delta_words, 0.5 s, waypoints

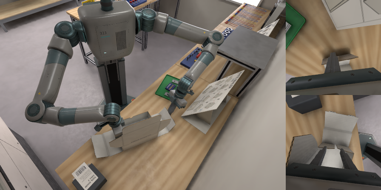R -104 868 368, 3 100 0, -43 1 90, 59. L 211 912 540, -26 93 -27, 44 -13 -89, 0. Base. Camera 954, 3 79 61, 100 -4 0

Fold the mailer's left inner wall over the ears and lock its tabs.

R down 11 away 1 tipaway 1 open 1 L left 19 down 20 near 9 tipnear 1 cw 1 tipleft 1 B500500500
